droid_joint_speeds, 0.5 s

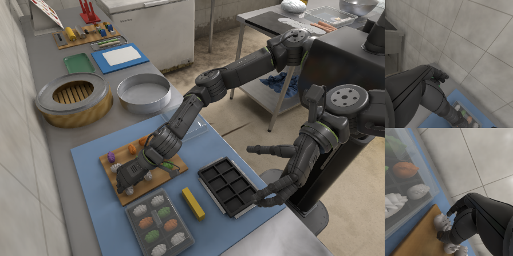R joints 65 25 -64 63 23 -58 31, 733 -217 49, 21 -31 -93, 98 13 18, 21, tips 13 15 105, 13 63 105, 5 36 63, -8 33 55, -18 32 50. L joints 135 32 -120 125 -128 69 3, 545 59 315, 65 -59 -48, -61 -78 14, 81, tips 13 10 103, 18 -89 104, 3 -90 105, -11 -90 102, -24 -88 86. Torso joints 707. Camera 772 182 671, -40 -57 -72, -82 57 0

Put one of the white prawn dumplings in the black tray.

[0.00, -0.01, 0.00, -0.01, 0.00, 0.00, 0.00, 0.84, 0.000, 0.012, 0.000, 0.000, -0.010, 0.000, 0.000, 0.000, 0.000, 0.000, 0.000, 0.000, 0.000, 0.000, 0.000, 0.00, 0.00, 0.00, 0.00, 0.00, 0.00, 0.00, 0.00, 0.000, 0.000, 0.000, 0.000, 0.000, 0.000, 0.000, 0.000, 0.000, 0.000, 0.000, 0.000, 0.000, 0.000, 0.000, 0.000]
